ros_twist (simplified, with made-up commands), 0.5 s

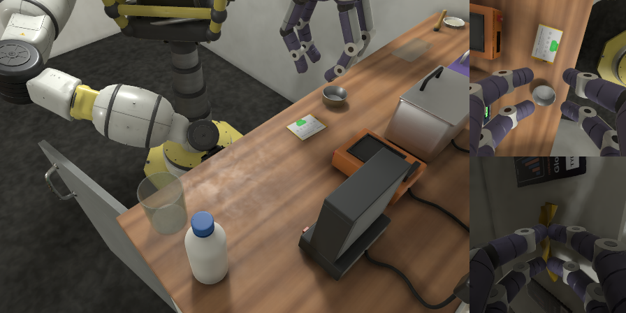R 697 365 521, 48 54 -69, -46 -52 -72, 0, tips 30 -11 236, 29 12 236, -29 9 236, -29 -15 236. L 463 466 947, 6 9 -99, -53 -84 -11, 44, tips 29 35 235, 29 -35 234, -29 -34 235, -29 35 235. Camera 1130 353 1361, -65 -9 -75, -12 99 -1

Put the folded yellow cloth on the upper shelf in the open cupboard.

right_twist: {linear: {x: -0.023, y: -0.027, z: -0.034}, angular: {x: -0.12, y: 0.10, z: 0.00}}
right_gripper: {position: 0.000}
right_thumb: {thumb_x: 0.000, thumb_y: 0.000, thumb_z: 0.000}
right_index: {index_x: 0.000, index_y: 0.000, index_z: 0.000}
right_middle: {middle_x: 0.000, middle_y: 0.000, middle_z: 0.000}
right_ring: {ring_x: 0.000, ring_y: 0.000, ring_z: 0.000}
left_twist: {linear: {x: 0.000, y: 0.000, z: 0.000}, angular: {x: 0.00, y: 0.00, z: 0.00}}
left_gripper: {position: 0.044}
left_thumb: {thumb_x: 0.000, thumb_y: 0.000, thumb_z: 0.000}
left_index: {index_x: 0.000, index_y: 0.000, index_z: 0.000}
left_middle: {middle_x: 0.000, middle_y: 0.000, middle_z: 0.000}
left_ring: {ring_x: 0.000, ring_y: 0.000, ring_z: 0.000}
